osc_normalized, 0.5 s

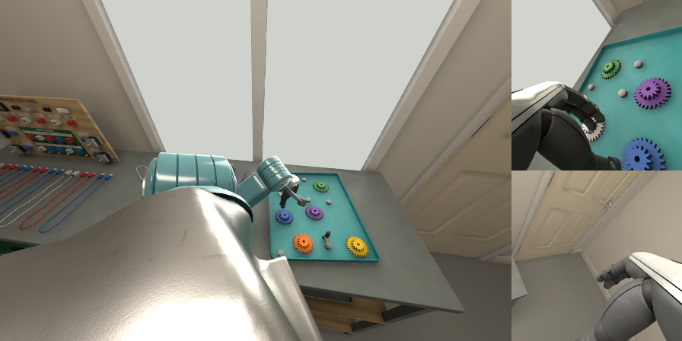R 459 -111 506, 0 0 -100, 100 0 0, 96, tips 15 -12 123, 21 106 124, 4 106 125. L 326 412 93, -1 0 -100, -79 -62 0, 49, tips 15 -15 124, 24 -78 125, 6 -79 125. Base. Head 71 42. Camera 93 80 577, 24 71 -66, 95 -32 0

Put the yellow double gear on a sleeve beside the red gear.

[0.000, 0.000, 0.000, 0.000, 0.000, 0.000, -1.00, 0.000, 0.000, 0.000, 0.000, 0.000, 0.000, 0.000, 0.000, 0.000, 0.548, -0.636, -0.038, -0.001, 0.003, -0.205, -0.02, 0.000, 0.000, 0.000, 0.000, 0.000, 0.000, 0.000, 0.000, 0.000, 0.000, 0.000, 0.000, 0.000, 0.000]
